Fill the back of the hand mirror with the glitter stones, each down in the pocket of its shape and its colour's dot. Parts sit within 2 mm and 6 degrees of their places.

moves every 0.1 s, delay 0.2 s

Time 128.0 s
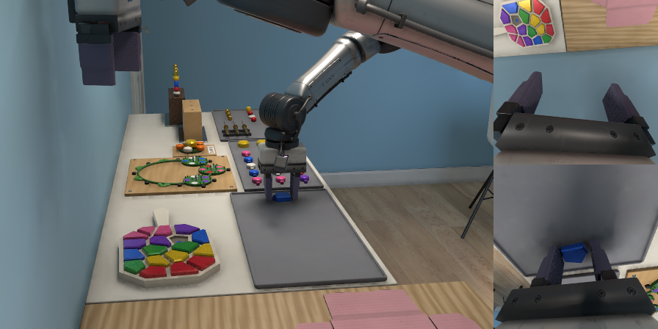C518 R521623576500600500401500489043e581536615 L460538460500600500486500401094e511503397

hold
hold
R500500500500500500492
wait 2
R500493500
R498487498500501500500
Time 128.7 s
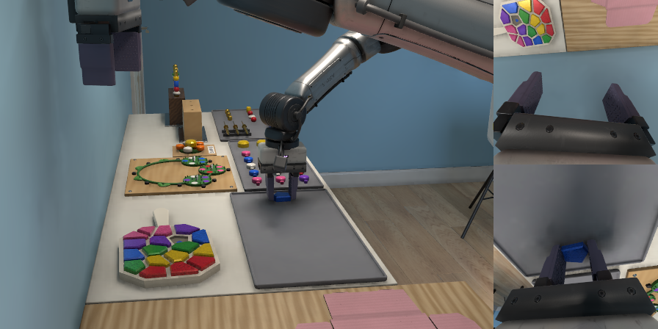C518 R521623576499600500401499490036e581536615 L460538460500600500486500401094e511503397

R491482491500506500500
R483482481500513499500
R470485466500522499500
R460489454500530500500e449495473
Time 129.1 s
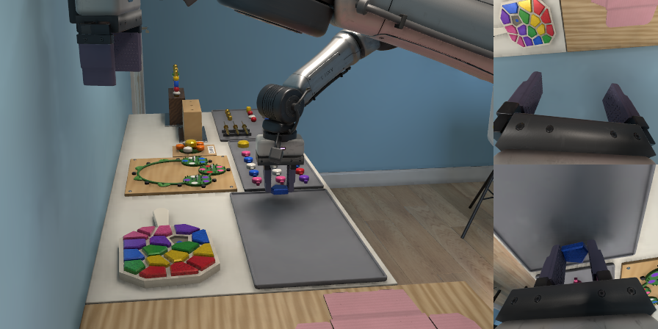C518 R520618575499600500400499494036e581535615 L461538460500600500486500401094e511503397

R455494447500534501500e444498466
R454498447500535501500e445502461
R455501448500535500500e448504457
R454500447500536500500
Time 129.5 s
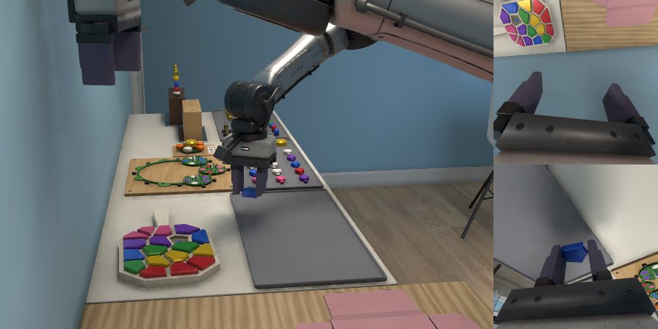C518 R504613557500600500406500533036e562533605 L460538460500600500486500401094e511503397

R453501447500536501500
R456504449500534501500
R463506457500529501500
R471507467500522501500
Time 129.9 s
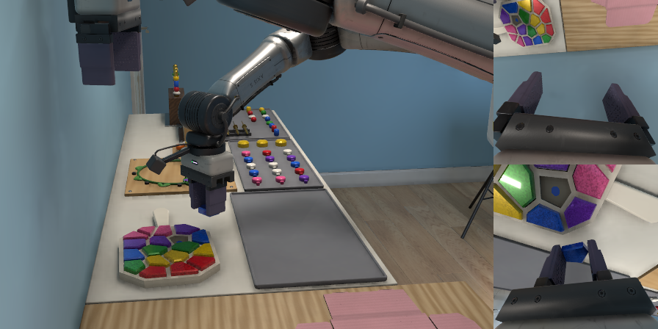C518 R482614532500600500439500579036e541536585 L460538460500600500486500401094e511503397

R483507482500513501500
R493507494500506500500
R499505501
hold
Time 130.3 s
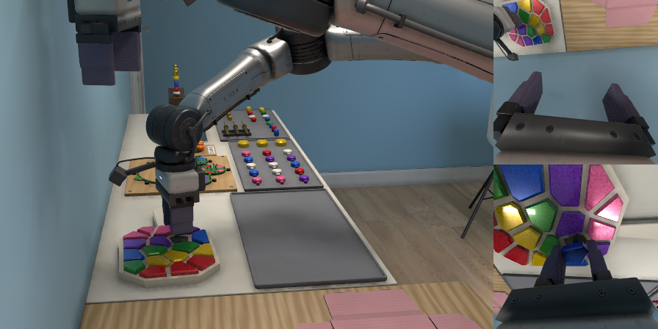C518 R472616520500600500463500593036e531540569 L460538460500600500486500401094e511503397

hold
R500500500
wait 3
R500503500
R500505500501500500500
R500506500
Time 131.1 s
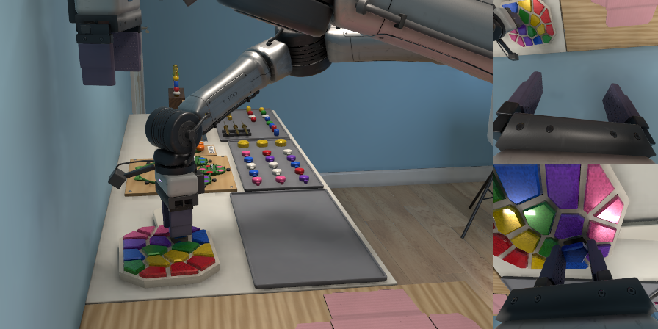C518 R472617520500600500464500593036e531541568 L460538460500600500486500401094e511503397

R500505499
R500504500
R500502500500500500510
R500501500500500500505
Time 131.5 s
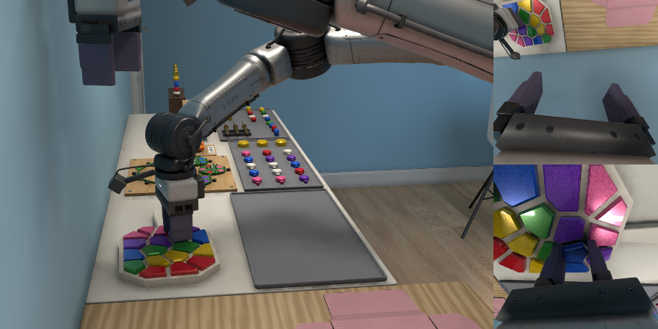C518 R472619520500600501464499593036e530542568 L460538460500600500486500401094e511503397

R500501500
hold
hold
hold
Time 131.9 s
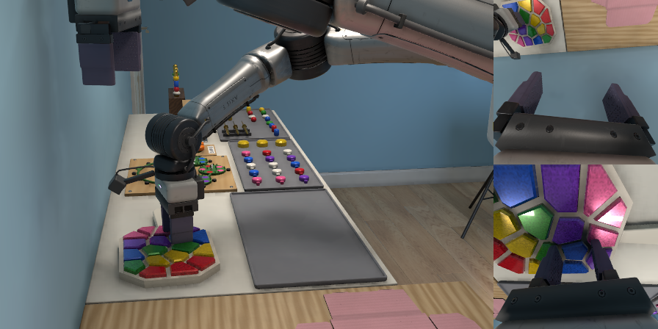C518 R472620520500600501464499593046e530543567 L460538460500600500486500401094e511503397

hold
hold
R500497500
R501492499500499500540
R503485496500492500540
